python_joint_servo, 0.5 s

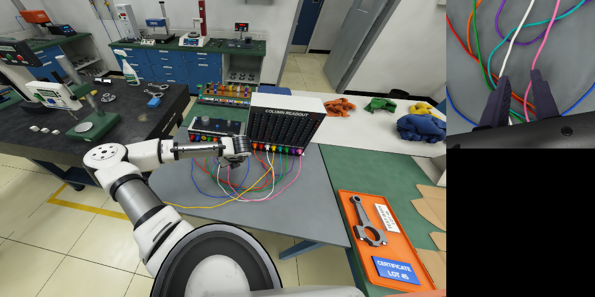R joints -51 91 99 133 -60 -89 -104, 662 -58 110, 39 15 -91, 34 -94 0, 24. Torso joints 681. Base. Camera 249 -6 671, 67 -5 -74, -8 -100 0
arm.servo_j([-0.892, 1.591, 1.731, 2.329, -1.052, -1.547, -1.819])
arm.gripper.move(0.024)
torso.move(0.681)
base.move(0.000, 0.000, 0.000)

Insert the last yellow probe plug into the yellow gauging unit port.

arm.servo_j([-1.253, 1.624, 1.764, 2.451, -1.030, -1.519, -1.832])
torso.move(0.680)
